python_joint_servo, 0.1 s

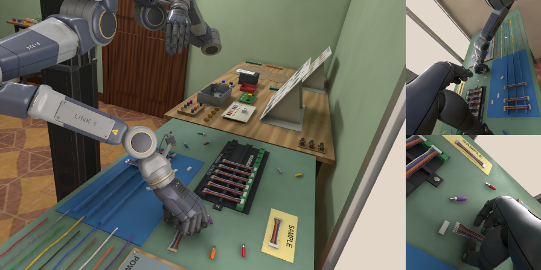R joints 99 70 -121 105 32 -37 45, 398 -388 -3, 1 0 -100, 99 -16 1, 13, tips 18 27 106, 18 67 108, 6 43 74, -10 41 66, -22 39 59. L joints 40 75 -43 144 97 -82 25, 223 19 319, 6 -25 -97, -23 94 -26, 96, tips 15 12 123, 21 -106 124, 4 -106 125, -13 -107 122, -28 -104 102. Torso joints 582. Base. Camera 474 -884 490, -11 89 -44, 98 18 12
right.servo_j([1.727, 1.221, -2.119, 1.840, 0.564, -0.638, 0.793])
right.gripper.move(0.013)
right.move_thumb(0.018, 0.027, 0.106)
right.move_index(0.018, 0.067, 0.108)
right.move_middle(0.006, 0.043, 0.074)
right.move_ring(-0.010, 0.041, 0.066)
right.move_little(-0.022, 0.039, 0.059)
left.servo_j([0.706, 1.316, -0.758, 2.508, 1.693, -1.428, 0.436])
left.gripper.move(0.096)
left.move_thumb(0.015, 0.012, 0.123)
left.move_index(0.021, -0.106, 0.124)
left.move_middle(0.004, -0.106, 0.125)
left.move_ring(-0.013, -0.107, 0.122)
left.move_little(-0.028, -0.104, 0.102)
torso.move(0.582)
base.move(0.000, 0.000, 0.000)

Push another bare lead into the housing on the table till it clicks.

right.servo_j([1.724, 1.237, -2.141, 1.854, 0.571, -0.602, 0.759])
right.gripper.move(0.008)
right.move_thumb(0.018, 0.029, 0.105)
right.move_index(0.018, 0.065, 0.107)
right.move_middle(0.006, 0.043, 0.075)
right.move_ring(-0.010, 0.040, 0.066)
right.move_little(-0.021, 0.039, 0.059)
